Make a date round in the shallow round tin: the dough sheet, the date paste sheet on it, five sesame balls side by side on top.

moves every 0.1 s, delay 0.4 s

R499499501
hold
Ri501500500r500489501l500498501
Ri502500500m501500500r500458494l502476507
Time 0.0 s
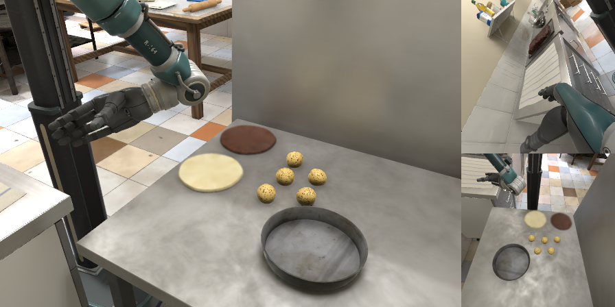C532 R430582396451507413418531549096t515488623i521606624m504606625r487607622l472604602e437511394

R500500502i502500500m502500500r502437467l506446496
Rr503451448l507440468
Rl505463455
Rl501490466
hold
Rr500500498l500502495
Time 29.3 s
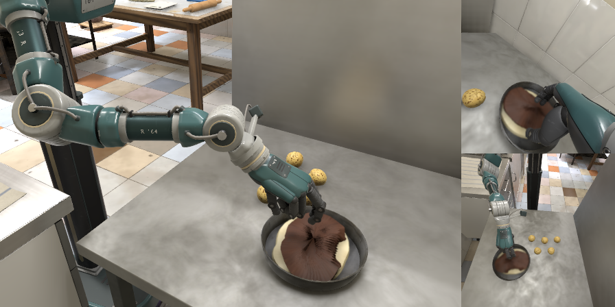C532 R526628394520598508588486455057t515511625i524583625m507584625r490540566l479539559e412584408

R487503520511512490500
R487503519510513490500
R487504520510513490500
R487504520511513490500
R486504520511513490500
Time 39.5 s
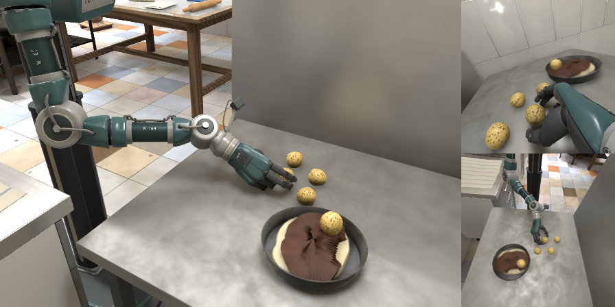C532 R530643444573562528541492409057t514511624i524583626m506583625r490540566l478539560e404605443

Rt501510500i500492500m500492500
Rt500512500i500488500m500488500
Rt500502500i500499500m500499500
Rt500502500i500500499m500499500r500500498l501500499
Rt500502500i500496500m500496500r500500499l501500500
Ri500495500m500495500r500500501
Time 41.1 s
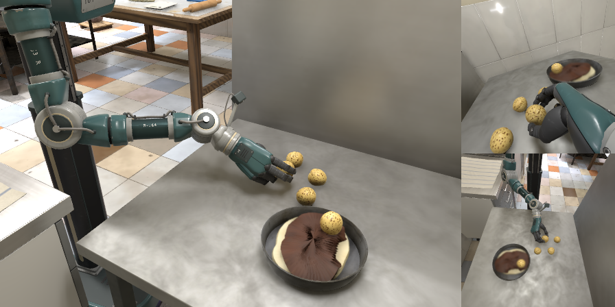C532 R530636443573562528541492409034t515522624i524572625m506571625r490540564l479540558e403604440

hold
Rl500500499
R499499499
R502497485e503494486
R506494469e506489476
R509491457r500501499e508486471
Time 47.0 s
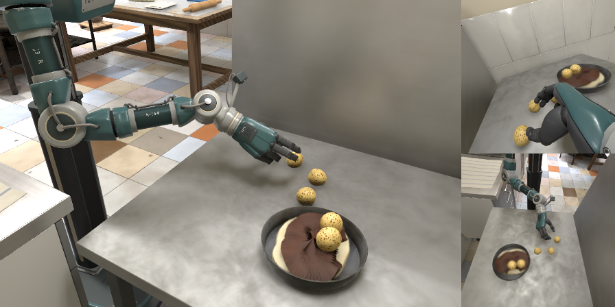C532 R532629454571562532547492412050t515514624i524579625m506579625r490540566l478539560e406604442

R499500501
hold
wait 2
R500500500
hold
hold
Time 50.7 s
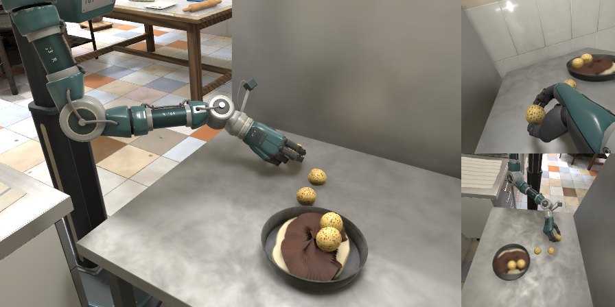C532 R539634462571562532547492412035t515521625i524571625m506571626r490540563l479540557e413604447

Rt500503500i500498500m500498500
hold
hold
R498498486500505501500e501498495
R497497471500510502500e502497493
R498496463500514503500r500500501e506495489
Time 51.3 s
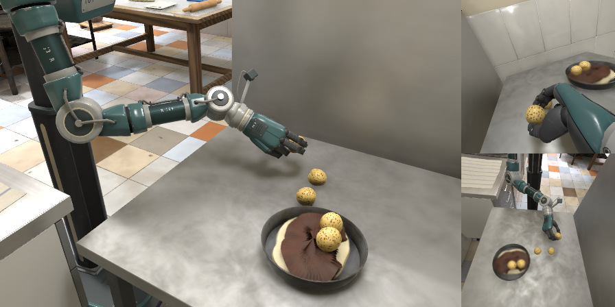C532 R539630460571562532547492412032t515522625i524570626m506570625r490540563l479540557e413603445

R498497462500517503500e510494490
R498496464499519504500e513492489
R498496467499519504500l500500501e515493493
R498496468500518504500e515495500
R498497468500518504500e515495505
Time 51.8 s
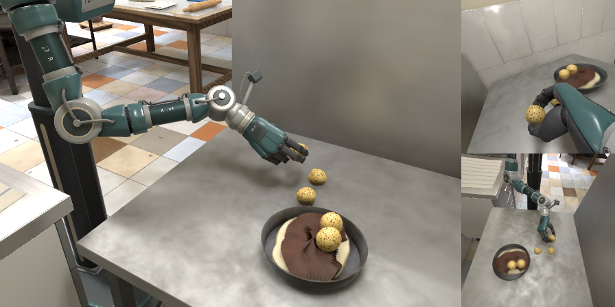C532 R538629445574565519529494405032t515522625i524569626m506569625r490540564l479540558e415601441

R499496467500518504500e518494505
R499496466499519504500r500500501e520493504
R499496463499519504500e521491502
R498497461500517504500m500498500
R498501459500513502500
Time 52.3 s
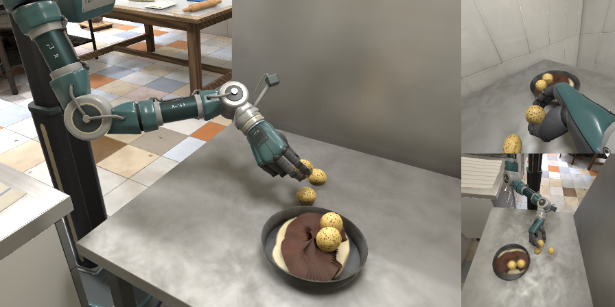C532 R538627426571570494497495400031t515522625i524569626m506569625r490540564l478540558e423598440

R498507463500508501500
R498514474499504501500i500499500
R498519485
R499519495
R499513499
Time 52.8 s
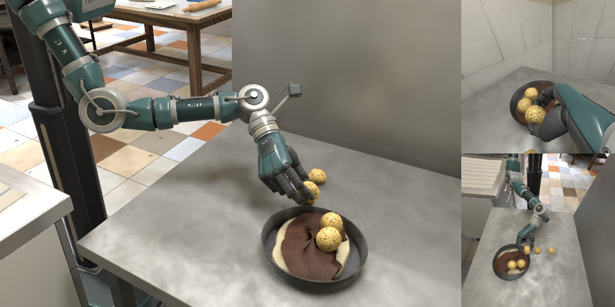C532 R537628406563574476472494404031t515523625i524569626m506569626r490540565l478540558e430595440

R499506501
hold
R499500502i500499500
hold
hold
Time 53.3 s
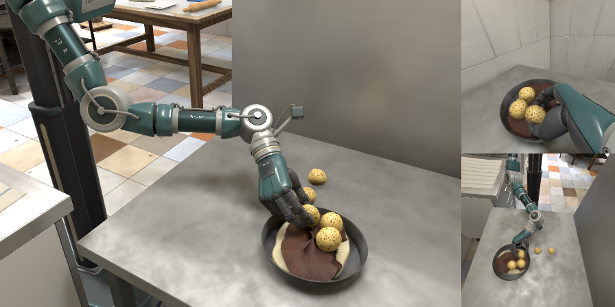C532 R536636400562574475470493405031t515523625i524569626m506568626r490540565l478540558e432593439

hold
Rm500500499
Rt500498500i500504500m500504500
Rt500493500i500509500m500509500r500500501l500499501
Rt500492500i500510500m500510500
hold
R500499501
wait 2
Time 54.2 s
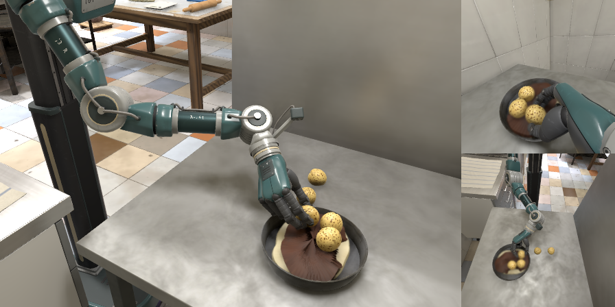C532 R536636400562574475470493405037t515520625i524573626m506573626r490540565l478539559e432593439

R498494502
R497485503
R494478510500499498500e493502496
R492475523499499496500e488506500
R492481536498498494500
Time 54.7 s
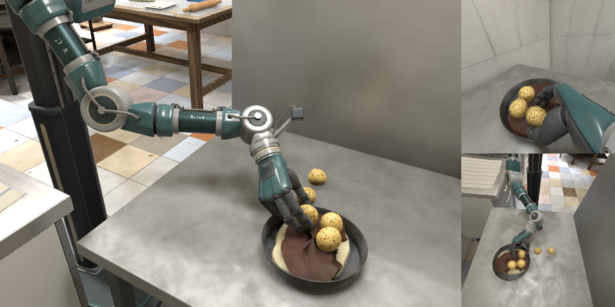C532 R536636400562574475470493405050t515515625i524579626m506580625r490540566l478539559e432593439

R494491545497497493500
R495503545497497493500
R495511539497498494500
R495514531498498495500
R496513523499499496500
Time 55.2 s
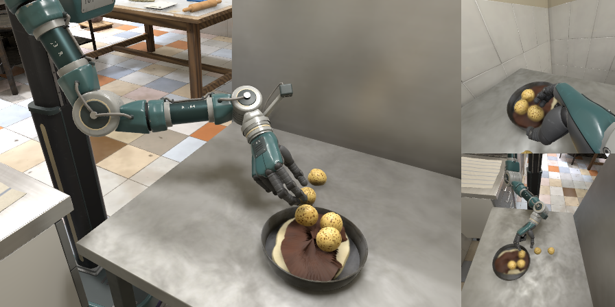C532 R534626413568568475472493404050t515515625i524579626m506580625r490540566l478539559e425597441

R497510515
hold
hold
hold
R507509499t500496500i500504500m500504500e509496498
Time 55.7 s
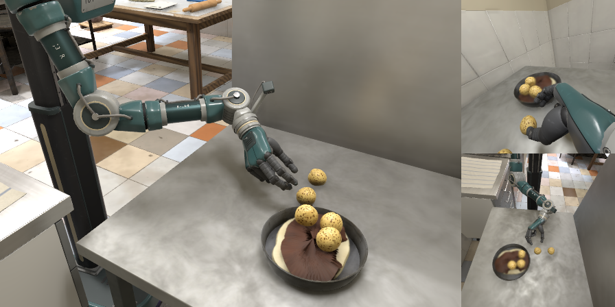C532 R532632428574562475474492404050t515515625i524579626m506580625r490540566l478539559e422601449

R515519497
R517522496
R515519497
R511514498
R508509499
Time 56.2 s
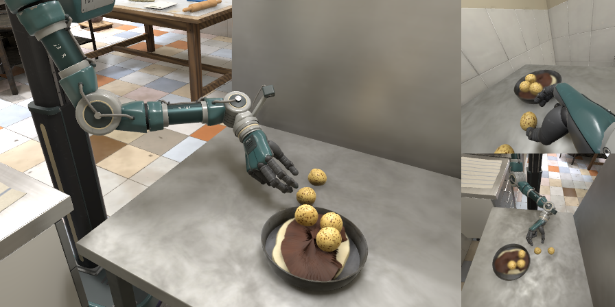C532 R534635428574562475474492404054t515513625i524582626m507582625r490540566l478539559e423600449

R503505500
hold
hold
hold
Rt500504500i500498500m500497500
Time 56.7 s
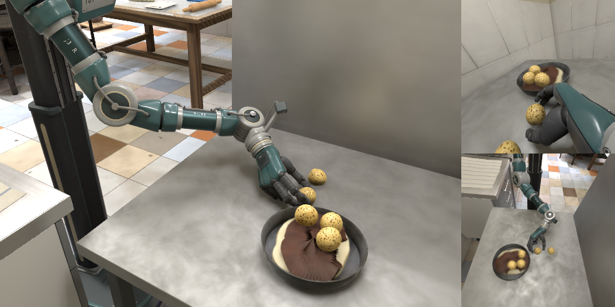C532 R541643426574562475474492404057t515511625i524583626m507583625r490540566l478539559e432596451

Rt500509500i500492500m500491500
Rt500512500i500489500m500488500
Rt500501500i500499500m500499500
Rt501502499i500498499m500498499r500500499l501501499
Rt501503499i500498499m500498499r500500498
Rl500501498
hold
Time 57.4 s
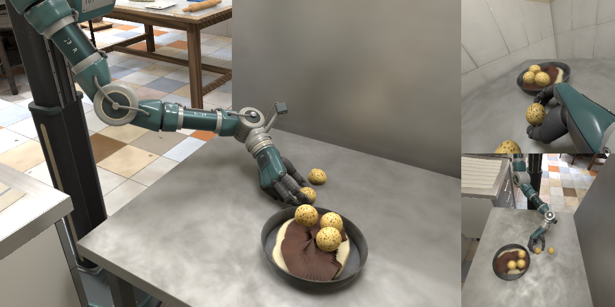C532 R540644426574562475474492404039t515520625i524575626m507574626r490540566l478539559e433596451

R499498501l500500499
R500493501r500500499
R500487500
R499479499
R498474497
R499473494
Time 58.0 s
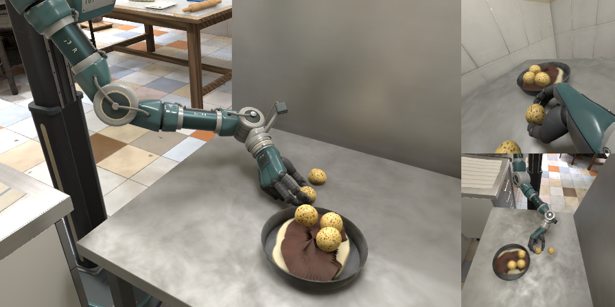C532 R540643426574562475474492404038t515521624i524574625m507574625r490540564l479540557e433596451

R499478493t500501500
R499487496
hold
hold
R499499501499500499500
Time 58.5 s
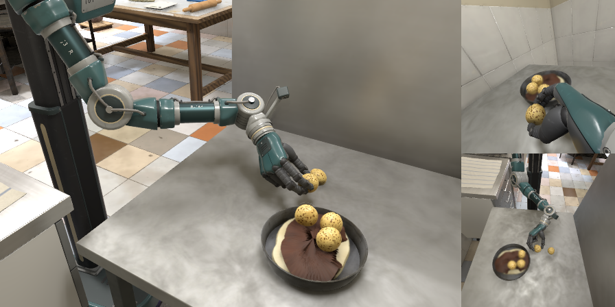C532 R540631423574562475474492404037t515521624i524574625m507574625r490540563l479540557e430597448

hold
hold
R499492485500495502500e495498482
R499485468500490503500e489496467
R498480456500486504500e484494457
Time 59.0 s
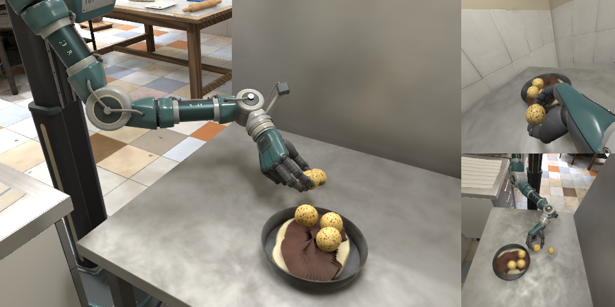C532 R540630423575562474474492404037t515521624i524574625m507574625r490540563l479540557e430597448

R497480455500483506500e483491454
R498478455499482506500e483486453
R499479458499481506500e486481454
R499480460499481506500e488476455
R499481460499481506500e490472456
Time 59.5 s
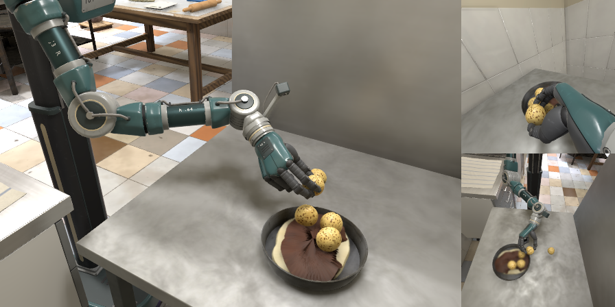C532 R540624407574567489493491401037t515521624i524574625m507573625r490540563l479540557e423595431

R499481459500482506500e493467458
R498485459500482506500
R499501462500482506500
R499521467500483505500
R499535480500489503500
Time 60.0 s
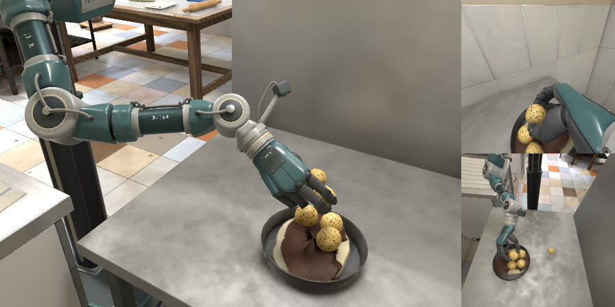C532 R539615387567574510525491404037t515521624i524574625m507573625r490540563l479540557e418585412

R499540493499494502500
R499538502
R499531503
R498524503
R498516502
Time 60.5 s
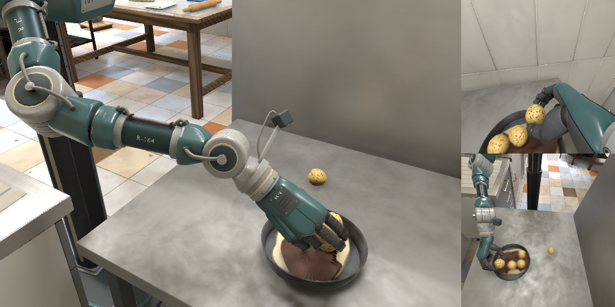C532 R539625371555579527551494414037t515521624i524574625m507573625r490540563l479540557e421572401

R499507502
hold
hold
hold
hold
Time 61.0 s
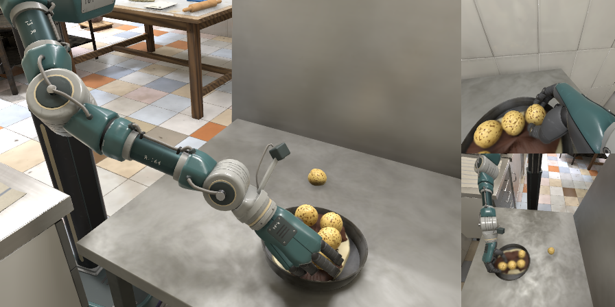C532 R539637371555579527551494414037t515521624i524574625m507573625r490540563l479540557e425575405

hold
R499499504
hold
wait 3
Rt500498500i500502500m500502500r500500501l500500501
Rt500494500i500505500m500505500r500500502l500500502
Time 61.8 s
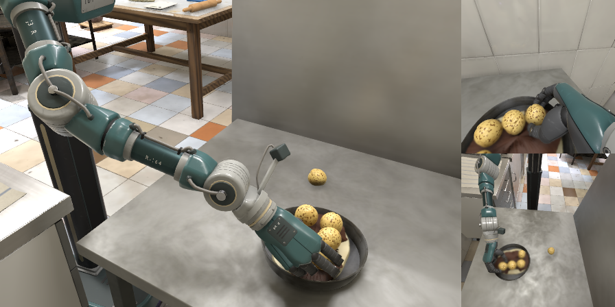C532 R539637372555579527551494414037t515521624i524574625m507573625r490540563l479540557e425575406

Rt500493500i500505500m500506500
Rr500500502
Rl500499501
R498492502
R496480502
R495471511500500499500e484497489
R496469527501501498500
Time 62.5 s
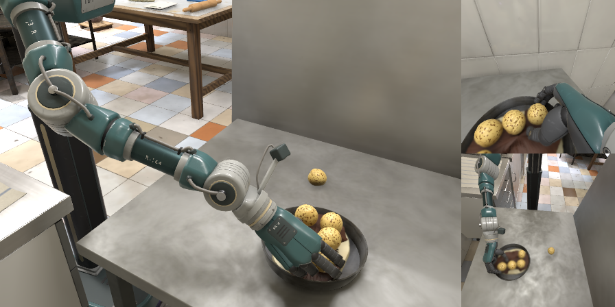C532 R539637372555579527551494414049t515514624i524579625m507579625r491540566l479540559e425575406

R498477542502501497500
R502488552502501496500
R504497556502502495500
R504500558503502494500
R503500557503502493500e497525529
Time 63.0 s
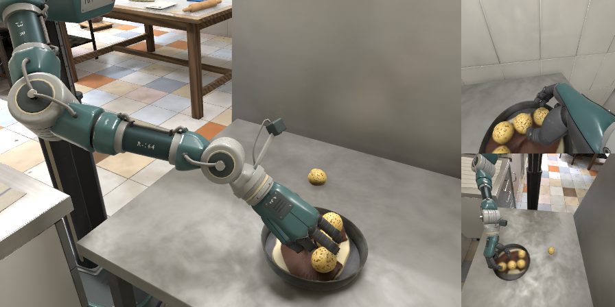C532 R537624381557577527550494414050t515514624i524579625m507580625r491540566l478539560e416577403

R503501556503502493500e499524531
R504504556502502494500e501524536
R503508556502502494500e501523541
R503512553502502495500e501520542
R502516547502502495500e501517539
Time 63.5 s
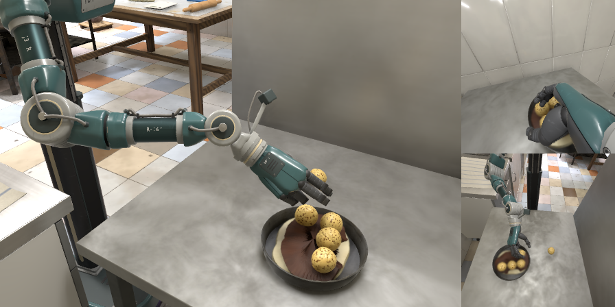C532 R540623408565570528546493412050t515514624i524579625m507580625r491540566l478539560e414588415

R501517538502502496500
R500514529
R500508519
R500503509500500499500
hold
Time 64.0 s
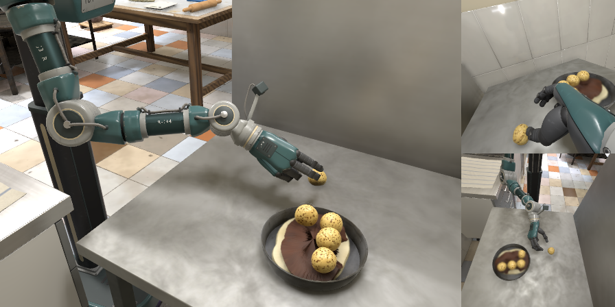C532 R542630436573562528542492410050t515514624i524579625m507580625r491540566l478539560e414601439

hold
hold
hold
R500499500
hold
R500500500
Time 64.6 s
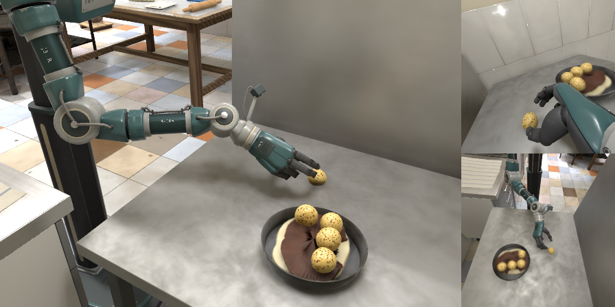C532 R542632441574561528542492409050t515514624i524579625m507580625r491540566l478539560e414603443

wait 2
R499499501
R503504503t500496500i500504500m500504500
R509514505
R514520507
R514521506
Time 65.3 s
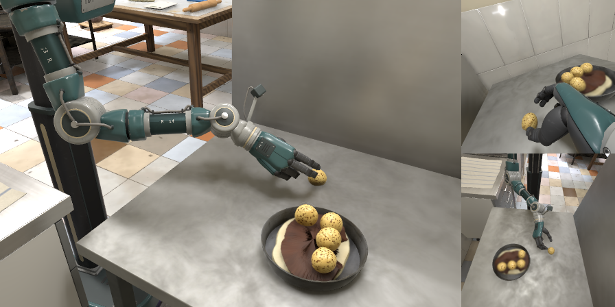C532 R543632440574561528542492409050t515514624i524579625m507580625r491540566l478539560e414602443

R512517505
R508513504
R505507504
hold
hold
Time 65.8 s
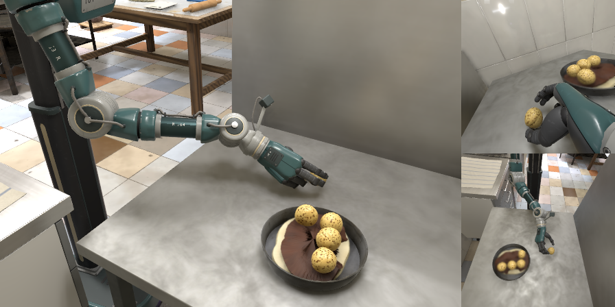C532 R549641443574561529542492409058t515510624i524583625m507584625r491540566l478539560e421601450

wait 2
Rt500504500i500497500m500498500
Rt500510500i500491500m500492500
Rt500512500i500488500m500488500
Rt500501500i499500500m500499500
Rt500501500i499500500m500501500r500500499l501501499
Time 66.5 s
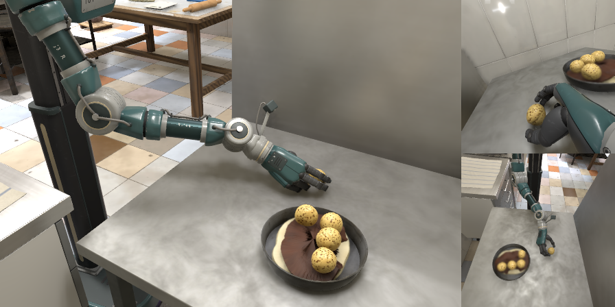C532 R550643443574561528542492409056t515511624i524582625m507583625r491540566l478539560e423601451

Rt500502500i500499500m500501500r499500498l501501498
Ri500497500
Rr500501498
Rt500503500i500496500m500496500r500500502l500499501
R500494501t500503500m500496500
R500486501m500495500e499498491
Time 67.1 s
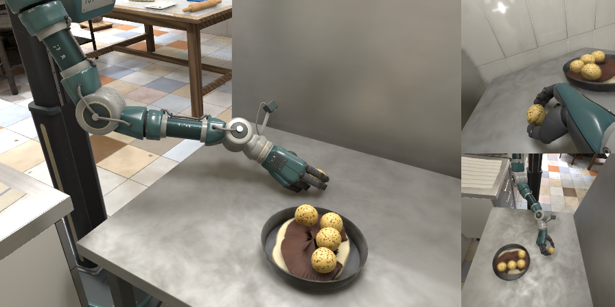C532 R550643443574561528542492409040t515520624i524574625m507576625r490540564l479540558e423601451

R499478499i500499500m500499500r500501500
R498474497t500503500i500499500r500500498l500501499
R497474495r500500498
R497478494m500499500r500500498
R499487496i500498500l501500499
R500495499t500503500m500498500
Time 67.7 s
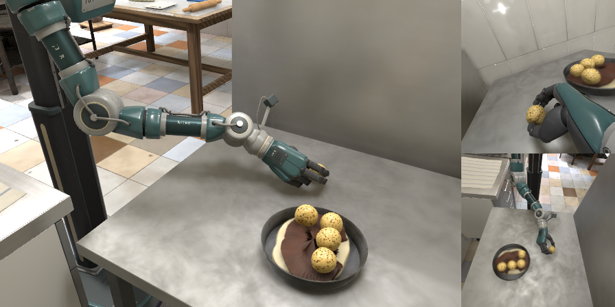C532 R550637443574561528541492409036t515521625i524572625m507573625r490540566l479539559e422600447

hold
Ri499498499
R498498499t501503499m500498499
R494495486500502501500i500498500
R489492470499504503500e494497479
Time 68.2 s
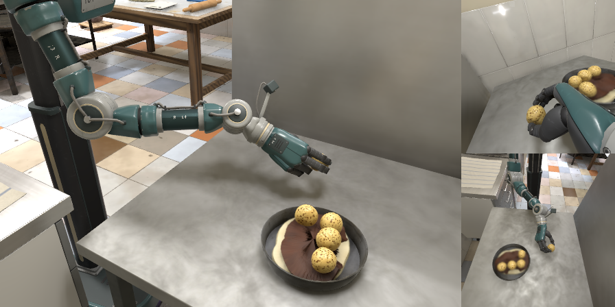C532 R550630440574561528542492409034t515522625i524571626m507573626r490540564l479540557e421600444

R485490458499505504500t500503500e492495473
R483488453499506505500e492493473
R483487452499508506500e494492475
R483487452498509507500e496491476
R483487452498509507500e497491477
